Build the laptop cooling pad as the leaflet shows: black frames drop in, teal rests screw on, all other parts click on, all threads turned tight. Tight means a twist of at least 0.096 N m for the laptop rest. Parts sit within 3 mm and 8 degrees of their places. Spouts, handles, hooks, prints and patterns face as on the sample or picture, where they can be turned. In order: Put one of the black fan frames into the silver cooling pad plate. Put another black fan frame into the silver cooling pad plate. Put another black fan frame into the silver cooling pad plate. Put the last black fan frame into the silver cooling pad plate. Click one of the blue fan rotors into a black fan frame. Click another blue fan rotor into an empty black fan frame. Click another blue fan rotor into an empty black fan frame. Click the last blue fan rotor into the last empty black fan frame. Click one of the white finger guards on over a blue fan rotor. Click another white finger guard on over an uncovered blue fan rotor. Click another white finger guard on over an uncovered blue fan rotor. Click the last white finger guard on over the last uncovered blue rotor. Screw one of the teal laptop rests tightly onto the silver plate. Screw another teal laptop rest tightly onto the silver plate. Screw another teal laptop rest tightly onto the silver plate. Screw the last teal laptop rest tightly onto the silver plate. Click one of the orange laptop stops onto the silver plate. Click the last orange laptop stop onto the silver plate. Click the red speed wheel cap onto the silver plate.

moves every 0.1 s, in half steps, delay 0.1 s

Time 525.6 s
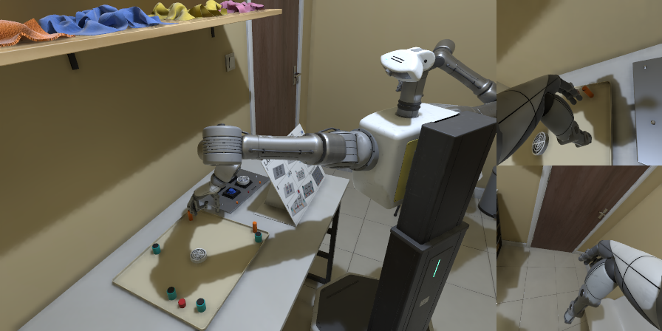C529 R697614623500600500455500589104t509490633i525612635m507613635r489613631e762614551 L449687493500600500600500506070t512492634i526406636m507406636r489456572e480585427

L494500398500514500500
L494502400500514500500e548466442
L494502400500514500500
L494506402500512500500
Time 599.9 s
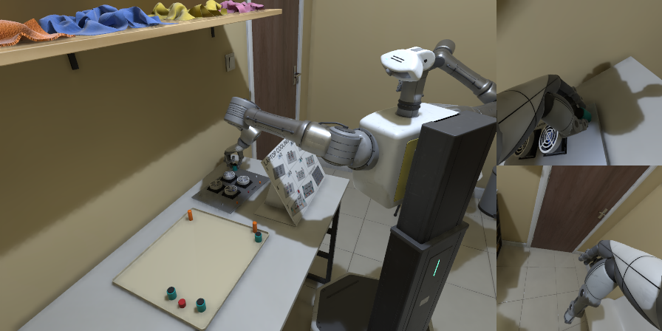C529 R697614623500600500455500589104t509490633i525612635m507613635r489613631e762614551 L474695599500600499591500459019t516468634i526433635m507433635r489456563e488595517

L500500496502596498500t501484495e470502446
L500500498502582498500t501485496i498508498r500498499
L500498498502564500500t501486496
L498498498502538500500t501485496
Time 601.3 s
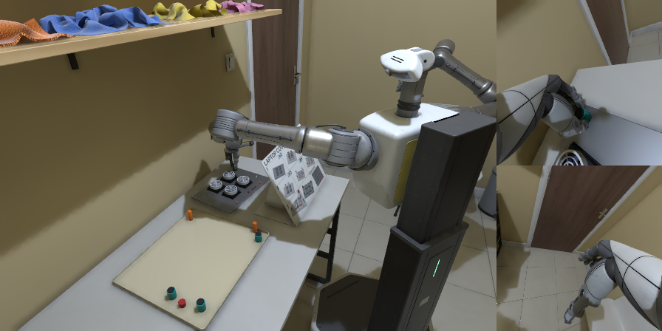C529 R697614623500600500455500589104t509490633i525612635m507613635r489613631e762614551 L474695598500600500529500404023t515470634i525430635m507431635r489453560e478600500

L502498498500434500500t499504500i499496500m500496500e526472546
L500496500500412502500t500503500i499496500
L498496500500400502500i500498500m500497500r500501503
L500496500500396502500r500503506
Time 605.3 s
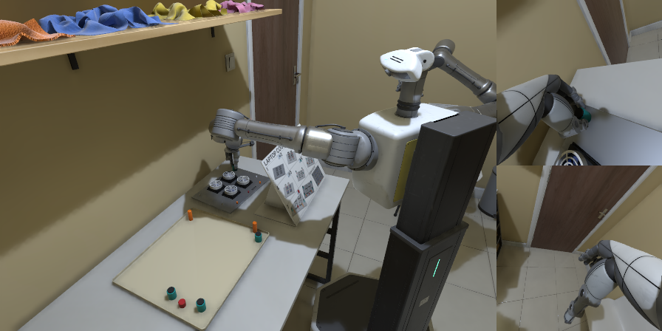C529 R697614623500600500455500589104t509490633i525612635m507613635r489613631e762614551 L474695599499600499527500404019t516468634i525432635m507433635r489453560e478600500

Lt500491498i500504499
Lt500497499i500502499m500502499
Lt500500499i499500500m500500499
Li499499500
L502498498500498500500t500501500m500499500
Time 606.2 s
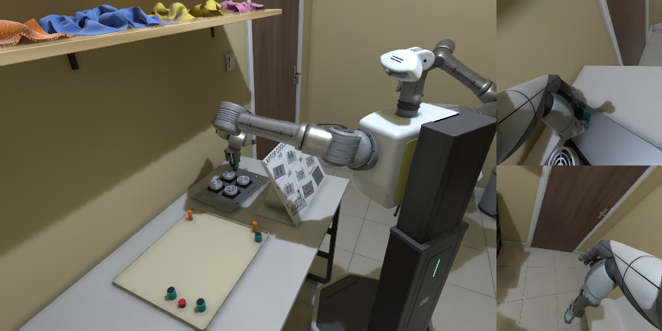C529 R697614623500600500455500589104t509490633i525612635m507613635r489613631e762614551 L475695598501600500549499413026t515471634i525429635m507429635r489453560e481595504

L498496500498400502500
L498496500498396502500i500498500r500501503
L500498500498396504500r500501506
L500498498498398504500t500501500
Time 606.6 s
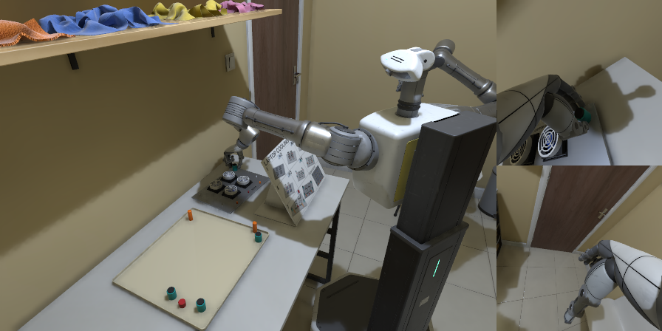C529 R697614623500600500455500589104t509490633i525612635m507613635r489613631e762614551 L474695599501600501595499469031t515473634i525426635m507426635r489454562e488594517

L500498496498398502500r500501506
L500500496498398500500r500502505
L502500498498406500500m500499501r500502504
L502500496498422502500t500500501
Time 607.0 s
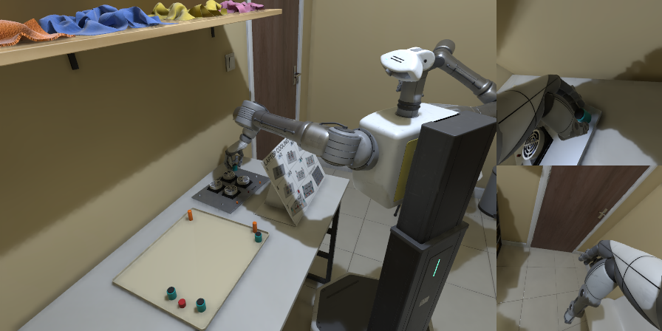C529 R697614623500600500455500589104t509490633i525612635m507613635r489613631e762614551 L474695599501600500590499543032t515473634i525425635m507426635r489456569e499603531

L502498496500448502500r500500501
L502498496500478500500r500500501
hold
hold
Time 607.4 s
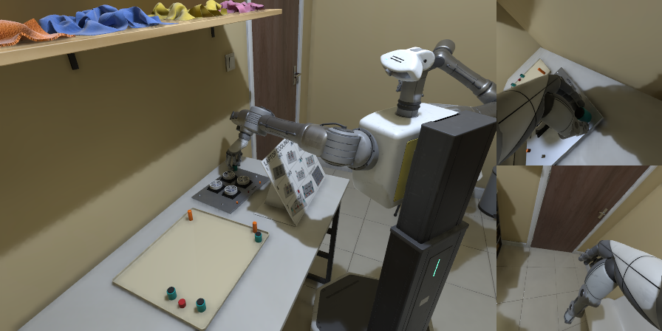C529 R697614623500600500455500589104t509490633i525612635m507613635r489613631e762614551 L475695599500600500572500569032t515474635i525425635m507425636r489456571e506611537

hold
L498500498t501495500i500504500m500505500
Lt501494500i500505500m500506500
L498498496t501494500i500505500m500506500
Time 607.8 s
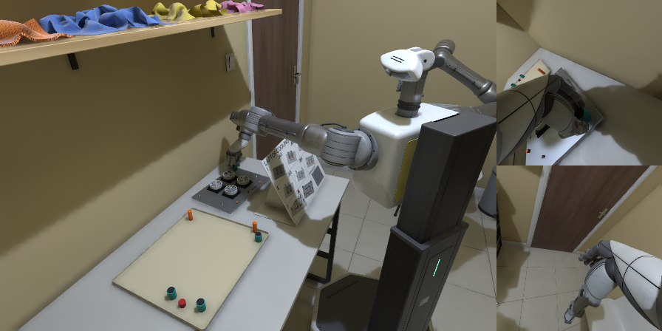C529 R697614623500600500455500589104t509490633i525612635m507613635r489613631e762614551 L474695599500600500572500569028t515471635i525427635m507427636r489457571e507612538

Lt501495500i500505500m500506500
Lt500496499i500502500m500503499
Lt501487496i499505498m499505497r500500498
L500498498500506500500t502479493i499508497m499508495r500500497
L500498496500518500500t502477493i499509497m499509496r500500497
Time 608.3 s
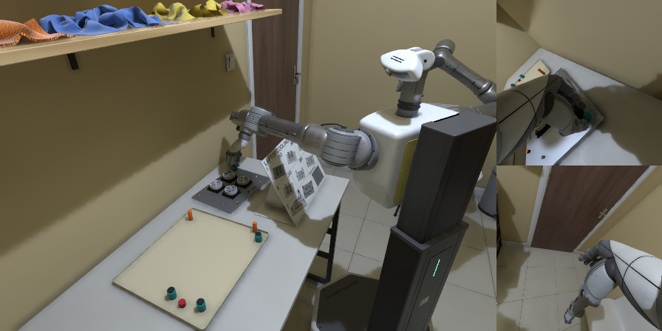C529 R697614623500600500455500589104t509490633i525612635m507613635r489613631e762614551 L474695599500600500572500569021t515469635i525431636m507431636r489457571e506612538

L498498496502540500500t502478493i499510497m500510496r500500497
L498496496502564500500t502479493r500500497
L498496496500586500500t502479493r500500497
L496498496500598500500t502479493r500500497
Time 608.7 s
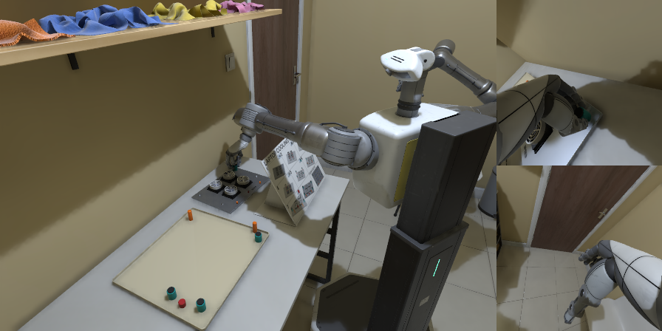C529 R697614623500600500455500589104t509490633i525612635m507613635r489613631e762614551 L474695599500600500589500545019t516467634i526432635m507432635r489456567e501605533

L496498496500604500500t502479492r500499497
L498498498500606500500t502478493r500499497e454462436
L498498498500606498500t502478493r500499497
L498498498502604498500t501479493
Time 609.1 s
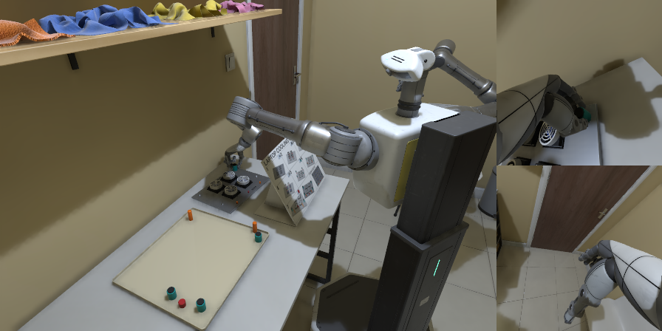C529 R697614623500600500455500589104t509490633i525612635m507613635r489613631e762614551 L474696599500600499596500471018t516467634i526432635m506433635r489456563e490595520

L498498500502592498500t501478493m500507498r500499498
L502498500502578498500t501479493i498511497m500505498e476504458
L504498502502570498500t501479493i498512496r499498499
L506496504502556498500t501480493i498514496m501502499
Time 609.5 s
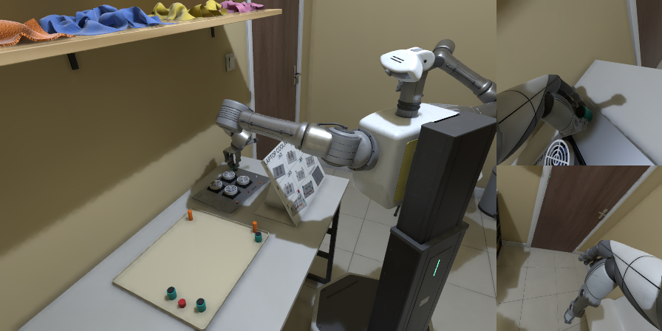C529 R696614623500600500455500589104t509490633i525612635m507613635r489613631e762614551 L474696598500600499556499417016t516466634i526430635m506437634r489455561e482594507

L506496504504540498500t501480493
L506496502504522498500t501480493i499516495m501500500
L506496502502510498500t500480493
Lt500480493m500499501
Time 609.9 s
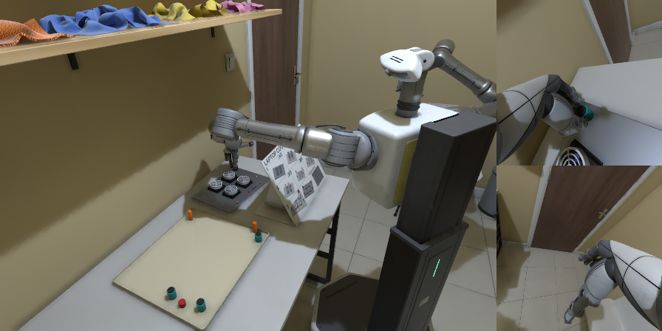C529 R697614623500600500455500589104t509490633i525612635m507613635r489613631e762614551 L473696598500600500529500404015t516465634i525429636m506439633r488453560e478599500

Lt500480493
Lt500484495i499513497
Lt500494498i500505499
L508496502500500500500t500501500i500499500m500500499
Lm500499500
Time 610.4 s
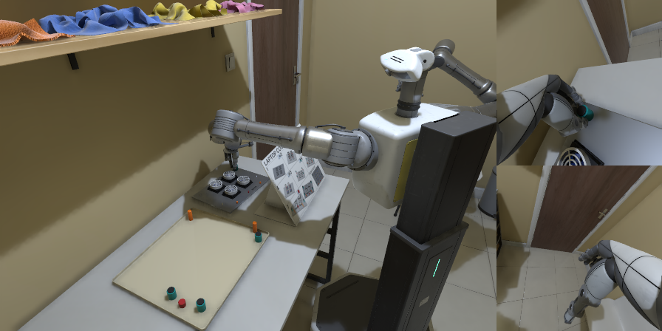C529 R697614623500600500455500589104t509490633i525612635m507613635r489613631e762614551 L473696598500600500528500404015t516466634i525429636m506439633r488453560e478600500

Li500499500m500498500
Lt500500499i500499500
L506496500t500501500i500497500m501496500
L506482500t499505500i500494500m501490501r500501503
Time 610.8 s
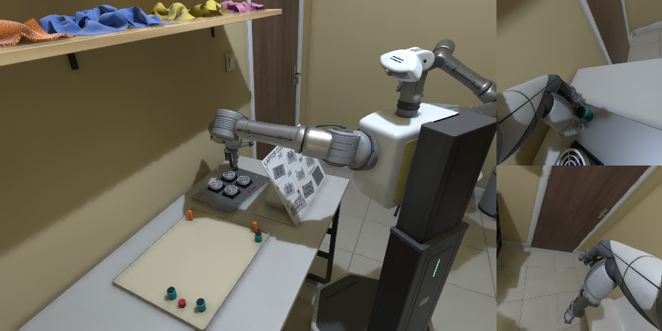C529 R697614623500600500455500589104t509490633i525612635m507613635r489613631e762614551 L474695598500600500528500404019t515468634i525428636m506437633r488453560e478600500

L504466498t499508500m501485501r500501505
L498454480500496500500t499508500m500485501r500501506
L492452456500492500500t499504500i501500500m500494501r500501506
L484460428500486500500t500500501m500500501r501501505e490448448
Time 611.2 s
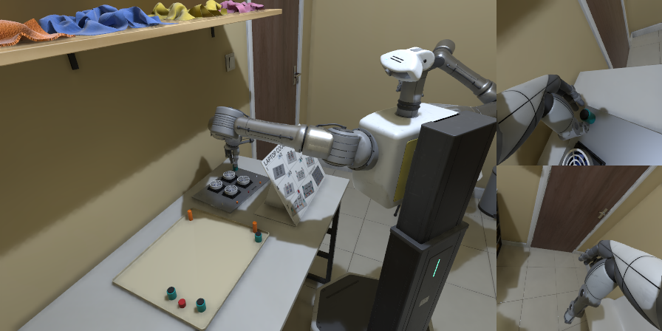C529 R697614623500600500455500589104t509490633i525612635m507613635r489613631e762614551 L474689597500600500529500404036t514475634i525422636m507423635r488454565e478596498

L480472406500478498500t500499500r501502504e490448438
L478484394500474498500i500501500r501502503e490458430
L476492392498470500500r500501502e492468428
L476496392498468500500e494476426
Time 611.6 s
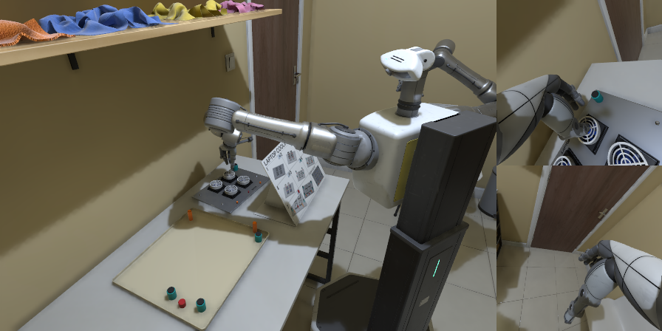C529 R697614623500600500455500589104t509490633i525612635m507613635r489613631e762614551 L470683579500600501543501410036t514476634i526423636m507423635r489456570e475584483

L476498392498466500500e494486424
L478498392498464500500
L478500394498464500500
L476502396498462498500
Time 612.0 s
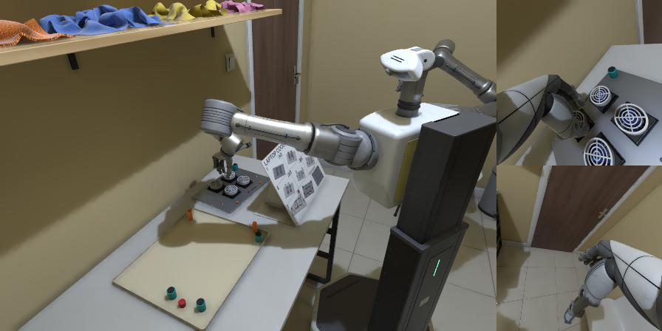C529 R697614623500600500455500589104t509490633i525612635m507613635r489613631e762614551 L464682556500600501564501423036t514476634i526423636m507423635r489457571e474581465

L476500398498462500500
L478500400498462500500
L480500402498462500500
L480500404498464500500
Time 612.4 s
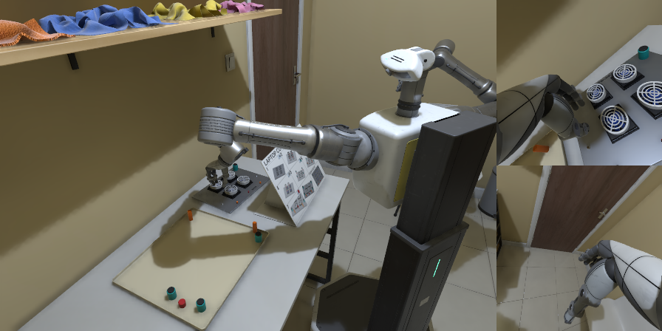C529 R697614623500600500455500589104t509490633i525612635m507613635r489613631e762614551 L459682534500600501583501444036t514476634i526423636m507423635r489457571e475581448

L478500406498464500500
L478500408498462500500
L480500408498462500500
L480500408498462500500
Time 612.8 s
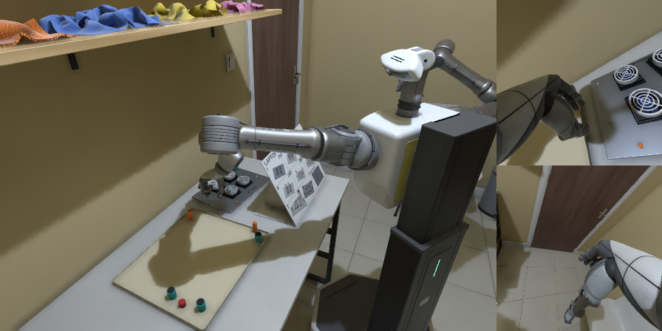C529 R697614623500600500455500589104t509490633i525612635m507613635r489613631e762614551 L455682514500600501595501469036t514476634i526423636m507423635r489457571e478581434

L480500408498462500500
L480500408498464500500
L480500408498464500500
L480498408498464500500
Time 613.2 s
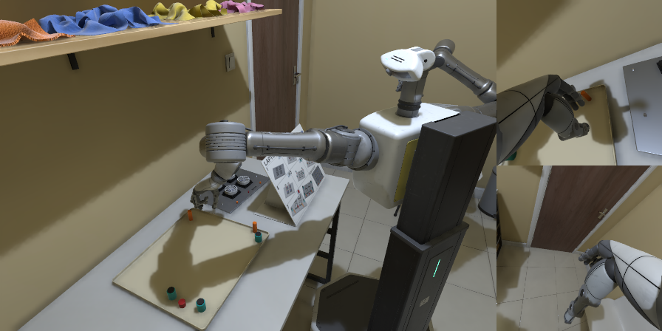C529 R697614623500600500455500589104t509490633i525612635m507613635r489613631e762614551 L450682494500600501600500497036t514476634i526423636m507423635r489457571e483581422

L482498408498464500500e528504448
L482498408500464500500
L480500406500462500500
L478500400498462500500
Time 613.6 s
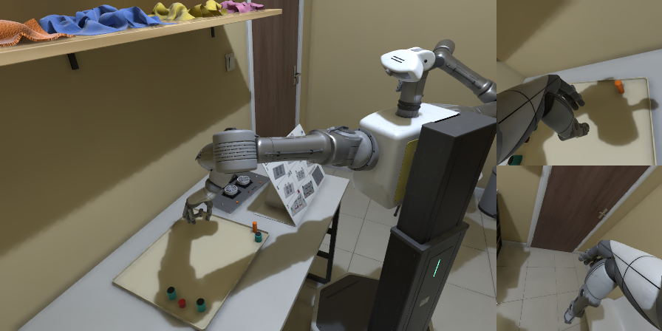C529 R697614623500600500455500589104t509490633i525612635m507613635r489613631e762614551 L446682474500600501597500524036t514476634i526423636m507423635r489457571e490582411

L478498400498464500500
L478498398500464500500e532504460
L478498396500464500500e530506464
L478500394500466500500e530504466
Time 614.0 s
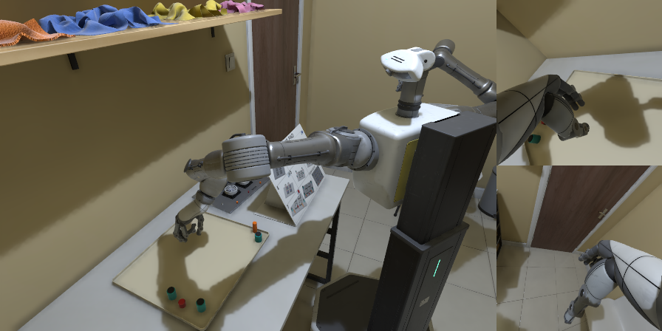C529 R697614623500600500455500589104t509490633i525612635m507613635r489613631e762614551 L441682452500600500586500550036t514476634i526423636m507423635r489457571e497582402

L478502394498468500500e526502472
L478502396498470500500e522502478
L478504396498472500500e518498484
L480508404500476502500
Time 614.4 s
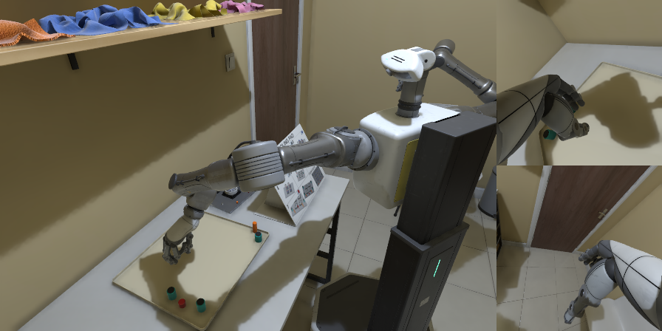C529 R697614623500600500455500589104t509490633i525612635m507613635r489613631e762614551 L436683429500600500571500570036t514476634i526423636m507423635r489457571e503582395

L482512418500480502500e500490504
L488516438500486500500e492488512
L492518458498492500500e490496510
L496518474e488502510
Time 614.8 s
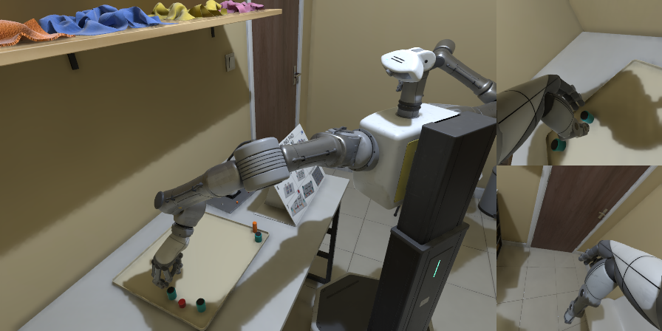C529 R697614623500600500455500589104t509490633i525612635m507613635r489613631e762614551 L431686411500600501560499580036t514476634i526423636m507423635r489457571e504581395

L498516488e486498514
L500510494e490490514
L502504500e492490512
hold
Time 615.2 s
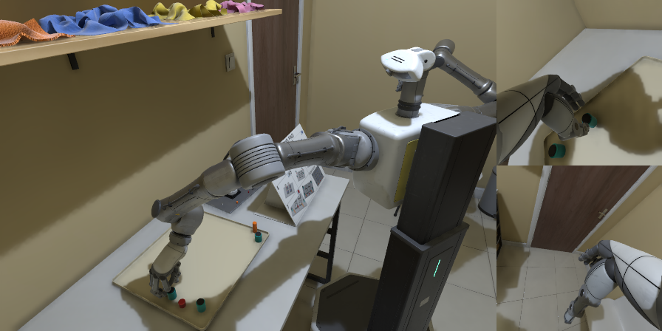C529 R697614623500600500455500589104t509490633i525612635m507613635r489613631e762614551 L431690408500600500559500581036t514476634i526423636m507423635r489457571e501580398

hold
hold
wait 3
L504498500
hold
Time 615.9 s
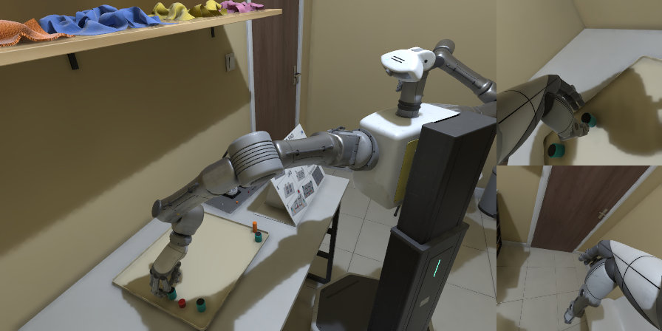C529 R697614623500600500455500589104t509490633i525612635m507613635r489613631e762614551 L431690408500600500559500581036t514476634i526423636m507423635r489457571e500579398

hold
hold
L502510498
L502522498e482498520
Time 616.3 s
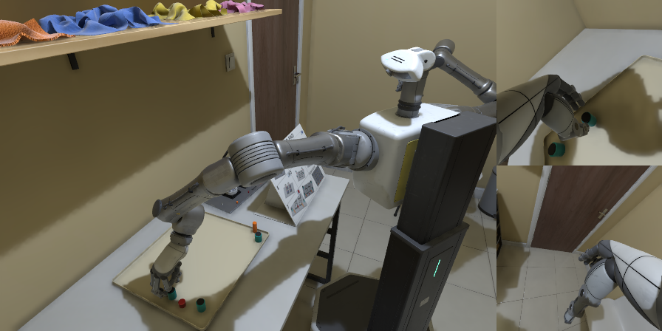C529 R697614623500600500455500589104t509490633i525612635m507613635r489613631e762614551 L431690408500600500559500581036t514476634i526423636m507423635r489457571e501579398

L502524498e480494524
L502522500e480500522
L502516500e484500518
L502510498e488498516
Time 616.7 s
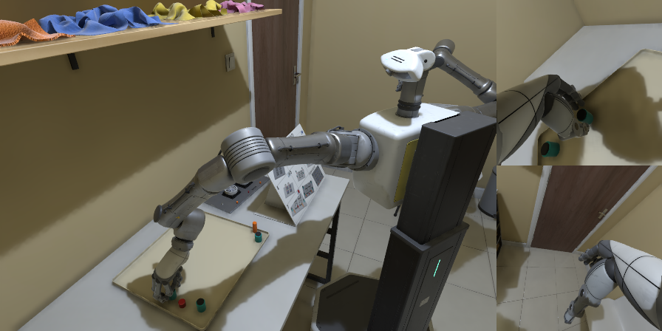C529 R697614623500600500455500589104t509490633i525612635m507613635r489613631e762614551 L431696408500600500559500581036t514476634i526423636m507423635r489457571e497579403

L502506498e492496512
Le494498508
hold
hold
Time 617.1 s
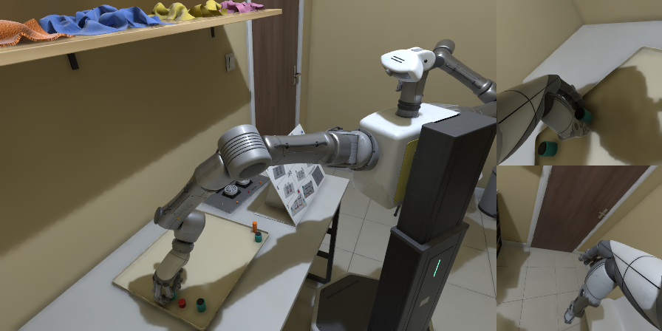C529 R697614623500600500455500589104t509490633i525612635m507613635r489613631e762614551 L431697408500600500559500581036t514476634i526423636m507423635r489457571e494579405

hold
Lt500497501i500505500m500504500
Lt501494501i500506500m500507500
Lt501491500i500507500m500505500e496494508
Lt501494500i500507500m500506500
Lt501494500m500505500
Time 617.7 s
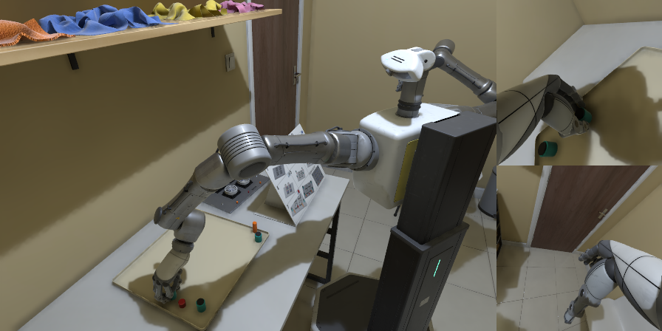C529 R697614623500600500455500589104t509490633i525612635m507613635r489613631e762614551 L431697408500600500559500581025t515470635i526429636m507429636r489457571e494578406

Lt500494499i499504499m500503499r500500499
Lt501487496i499506498m499504498r500500497
Lt501486495i499506497m499505497
Lt501489496i499506498m500504498r500500497
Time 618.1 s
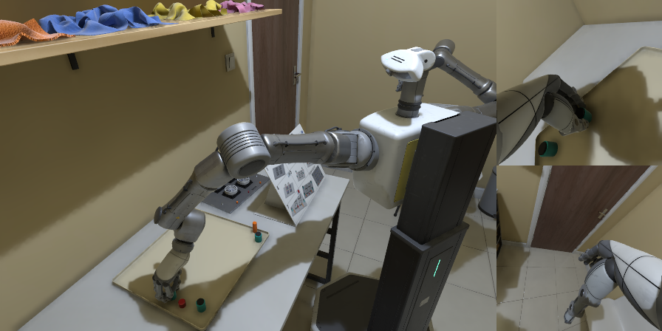C529 R697614623500600500455500589104t509490633i525612635m507613635r489613631e762614551 L431697408500600500559500581020t515468635i526431636m507431635r489457570e494578407

Lt501490497r500500497
L502496500t500490497r500500497
L502482502t500490497i499507498r500500497
L506466508500498500500t500490497r500499497
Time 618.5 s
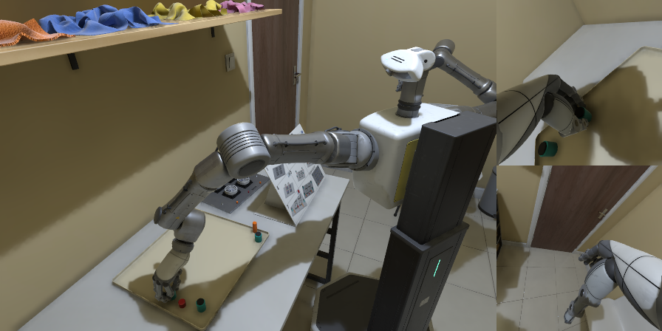C529 R697614623500600500455500589104t509490633i525612635m507613635r489613631e762614551 L431697408500600500559500581020t516467634i526431636m507431635r489456566e494578407

L514458524500490500500t500490497r500499497
L522456546502484500500t500489497r500499497
L530462572500476500500t501487496i498508497m499505498
L538472590500470500500t501485496m499506498r500499498
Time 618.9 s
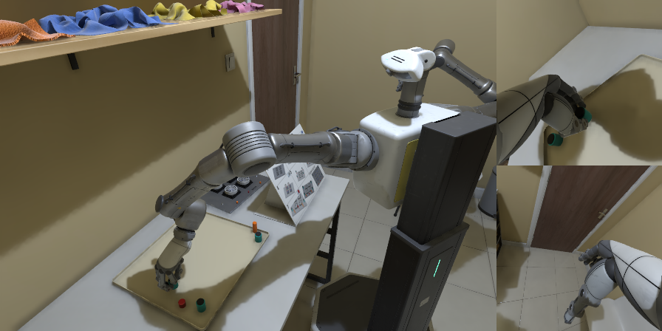C529 R697614623500600500455500589104t509490633i525612635m507613635r489613631e762614551 L434689414500600500553500585020t516467634i526431635m507432635r489455563e498576403

L540482598500466500500t501484496i498509498
L542490600500462498500t501485496i499509498r500499499
L542496600500460498500t500485496r500499499
L542498600500458498500t500485496
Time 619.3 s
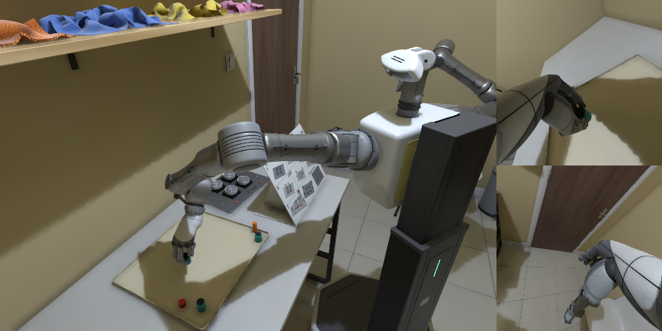C529 R697614623500600500455500589104t509490633i525612635m507613635r489613631e762614551 L442684434499600500530500595019t516467634i526431636m506432635r489454561e492577409

L542498600500454498500t500485496
L542500600500454500500t500485495
L542502600500452500500t500485495
L542500602502450498500t500485495
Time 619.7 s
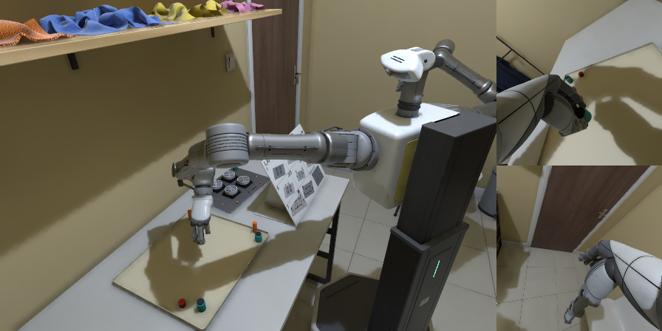C529 R697614623500600500455500589104t509490633i525612635m507613635r489613631e762614551 L451684456499600499497501600019t516467634i526431636m506432635r489454560e482582423

L542500600502450498500t500485496
L542500600502450500500t500485496i498510497e472520576
L542500600500448500500t500485496
L542498602502448500500t500485495
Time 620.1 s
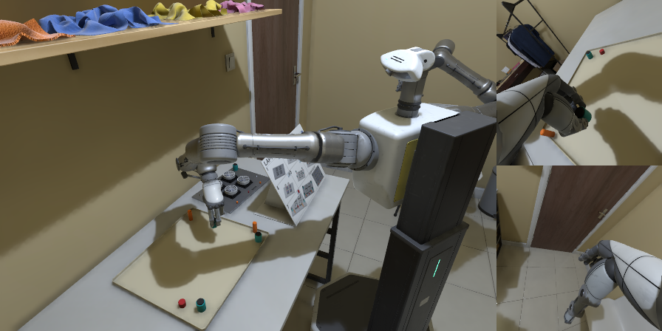C529 R697614623500600500455500589104t509490633i525612635m507613635r489613631e762614551 L460684478500600500461500592019t516467634i526431636m506432635r489454560e476587438

L542500600502448498500t500485495
L542500598502448498500t499485495
L542502600502448500500t499485496
L542500600502448500500t499485496
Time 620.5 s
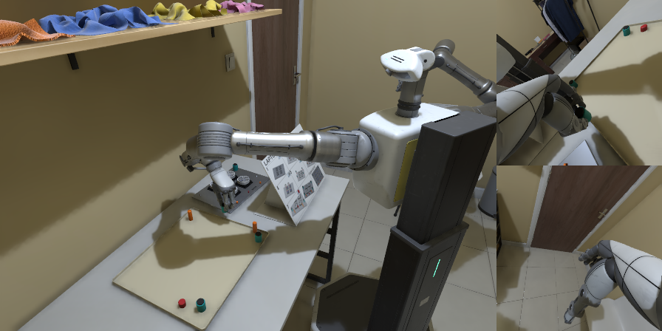C529 R697614623500600500455500589104t509490633i525612635m507613635r489613631e762614551 L469684500500600499429501570019t516467634i526431636m506432635r489454560e472592451

L542500600502448500500t499485496
L542500600502448500500t499485495e496516554
L542500600502450500500t499485495e498514550
L540500600502452500500t499485495e500514548
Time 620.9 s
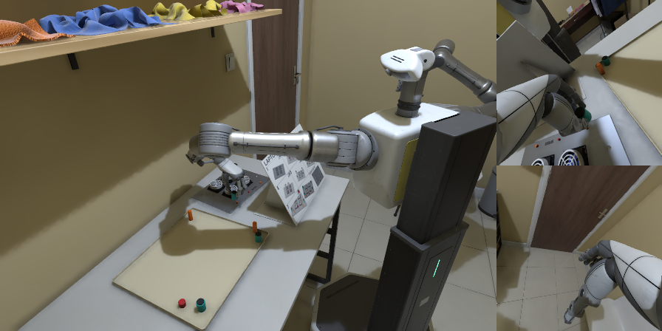C529 R697614623500600500455500589104t509490633i525612635m507613635r489613631e762614551 L478684522500600499408500538019t516467634i526431636m506432635r489454560e471596462

L542500600502452500500t499485495
L542500600502454500500t499485496
L542500600504458500500t498485496
L542502600504460500500t498485496
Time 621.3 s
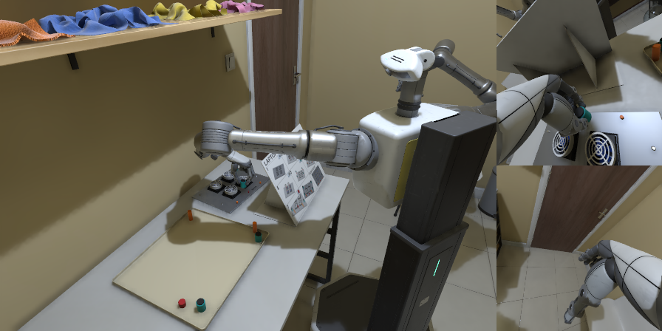C529 R697614623500600500455500589104t509490633i525612635m507613635r489613631e762614551 L487684543500600498400500504019t516467634i526431636m506432635r489454560e471599473

L542504600502460502500t498485495
L540506598502464502500t498485495
L536510588504470500500t498485495
L532514574502476500500t498485495m501505498
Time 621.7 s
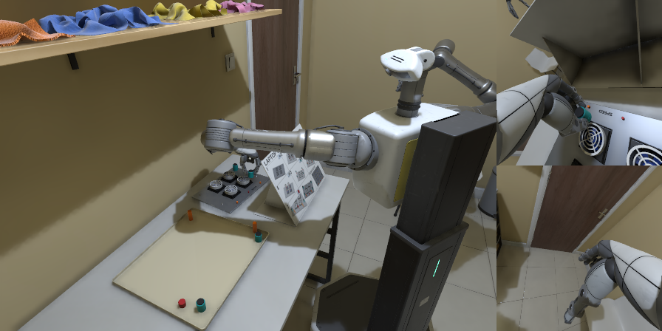C529 R697614623500600500455500589104t509490633i525612635m507613635r489613631e762614551 L496685565500600499403500476019t516467634i526431636m506432635r489454560e473602485

L524518556502482500500t498485495
L516522540t498485495
L508522522502496502500t498485496
L504518508t497488496i499508497m500504498
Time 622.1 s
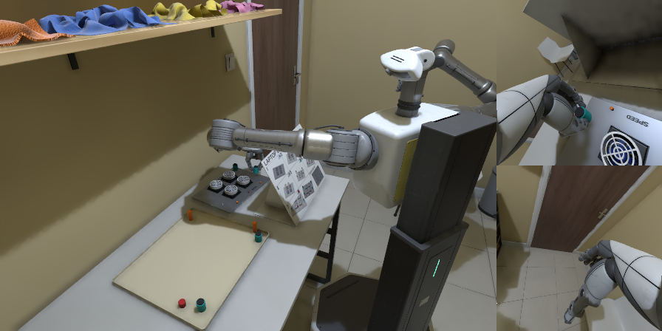C529 R697614623500600500455500589104t509490633i525612635m507613635r489613631e762614551 L502688578501600499407500464019t516467634i526431636m507432635r489454560e476606494

L502510500t497491497i499507498m500503499
L500504498502500500500t497490497
Lt497490497
Lt497490497
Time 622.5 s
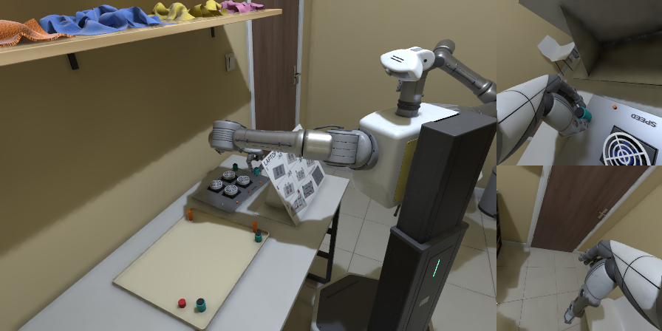C529 R697614623500600500455500589104t509490633i525612635m507613635r489613631e762614551 L502691580500600500407500463020t516468634i526431635m507432635r489454560e476608496

Lt497490497
Lt497490497
Lt497490497
Lt497490497
L498498498t497490497
Lt497490497
Lt497490497
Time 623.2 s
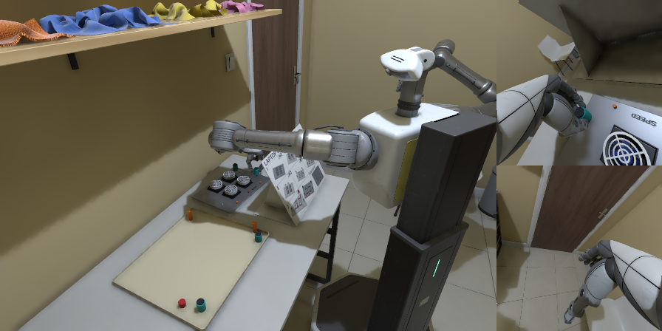C529 R697614623500600500455500589104t509490633i525612635m507613635r489613631e762614551 L502691580500600500407500463020t516468634i526431635m507432635r489454560e476608495

Lt497490497
Lt497490497
Lt497490497
L500500496t497490498
L500502496t497490498
L498506496t497490497
L500508498t497489497
L500508498t497490497
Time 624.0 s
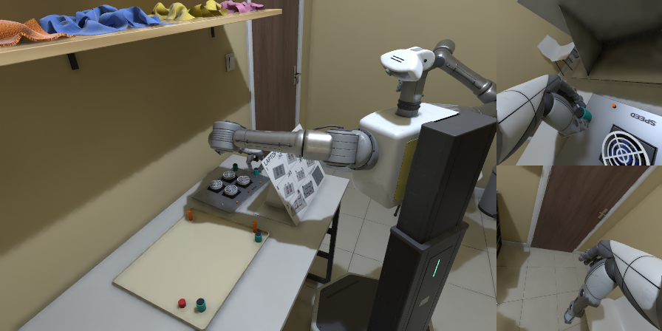C529 R697614623500600500455500589104t509490633i525612635m507613635r489613631e762614551 L502692580500600500407500463020t516468634i526432635m507432635r489454560e476609495

L500508498t497490497
L500506496t497490497
L500506496t497489497
Lt497487497i498508498m499504499
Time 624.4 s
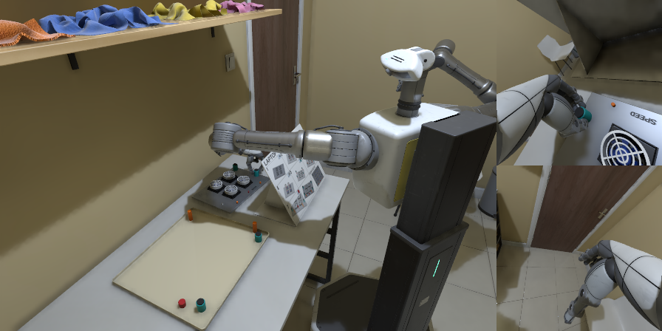C529 R697614623500600500455500589104t509490633i525612635m507613635r489613631e762614551 L502694580500600500407500463020t516467634i526431635m507432635r489454560e476610496

L498502498t497486496i498509497m499505498
Lt498485496i498510497
Lt497485496
Lt497485495
